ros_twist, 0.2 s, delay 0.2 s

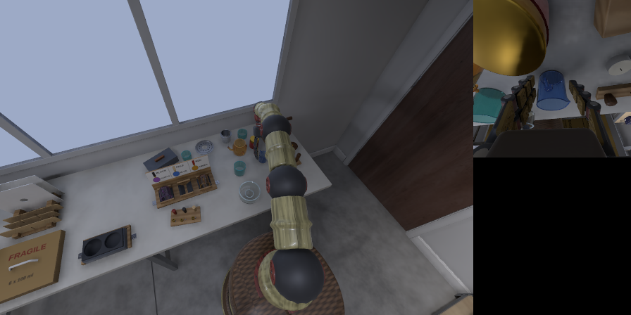R 635 -281 878, -53 13 -84, -24 -97 0, 64. Base. Camera 50 157 1808, 54 -24 -80, -41 -91 0

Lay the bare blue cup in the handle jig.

twist: {linear: {x: 0.000, y: 0.000, z: 0.000}, angular: {x: 0.00, y: 0.00, z: 0.00}}
gripper: {position: 0.048}
cmd_vel: {linear: {x: 0.000, y: 0.000}, angular: {z: 0.00}}
